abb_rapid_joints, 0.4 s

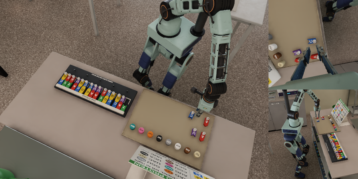R joints -71 43 -10 102 11 37 122, 254 446 86, 0 -1 -100, -92 -39 0, 28. Torso joints 414. Base. Camera 857 513 1188, -36 -33 -87, -71 71 2
MoveAbsJ [-71.4,43.2,-10.4,101.5,11.5,36.7,121.6], vmax, fine, tool0;
g_MoveTo 27.6;
Set_torso [414.1];
Set_base [0.0,0.0,0.0];

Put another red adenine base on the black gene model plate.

MoveAbsJ [-76.8,48.0,-10.6,92.5,12.0,40.8,127.5], vmax, fine, tool0;
Set_base [-0.1,0.0,0.0];
